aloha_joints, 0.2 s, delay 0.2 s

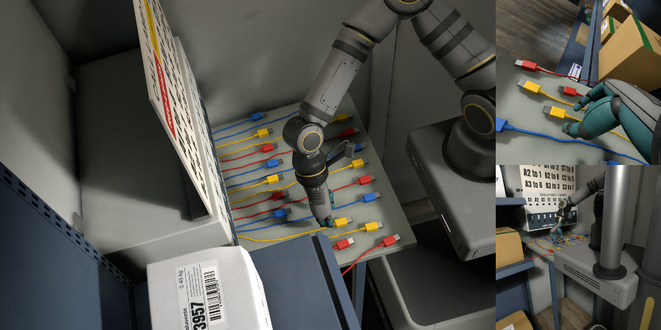R joints 69 55 69 118 -34 46 -50, 385 16 887, -25 -12 -96, 33 92 -21, 14, tips 13 21 105, 12 58 106, 5 37 62. Torso joints 579. Base. Camera 509 484 1883, 2 -55 -84, -96 23 -17
[1.201, 0.964, 1.202, 2.062, -0.586, 0.803, -0.870, 0.18, 0.013, 0.021, 0.105, 0.012, 0.058, 0.106, 0.005, 0.037, 0.062, 0.579, 0.000, 0.000, 0.000]

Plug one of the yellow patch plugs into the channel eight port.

[0.959, 0.751, 1.012, 1.949, -0.512, 0.818, -0.330, 0.18, 0.013, 0.020, 0.105, 0.012, 0.058, 0.106, 0.005, 0.036, 0.062, 0.579, 0.000, 0.000, 0.000]
